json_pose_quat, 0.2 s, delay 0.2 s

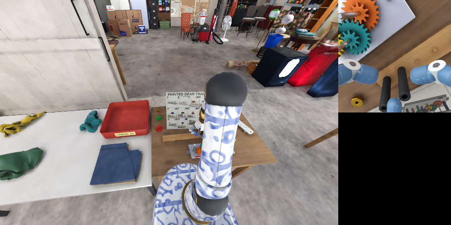R 417 -111 108, 1 0 -100, 92 38 1, 40, tips 0 -29 132, 24 14 132, -24 14 132. Base. Camera 19 142 779, 68 -8 -73, -11 -99 0
{"arm": {"position": [0.417, -0.111, 0.108], "rotation": [0.006, 0.555, 0.832, 0.003], "gripper": 0.040, "thumb": [0.000, -0.029, 0.132], "index": [0.024, 0.014, 0.132], "middle": [-0.024, 0.014, 0.132]}, "base": [0.000, 0.000, 0.000]}

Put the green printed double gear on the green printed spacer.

{"arm": {"position": [0.460, 0.007, 0.094], "rotation": [0.004, 0.489, 0.872, 0.005], "index": [0.025, 0.013, 0.132]}}
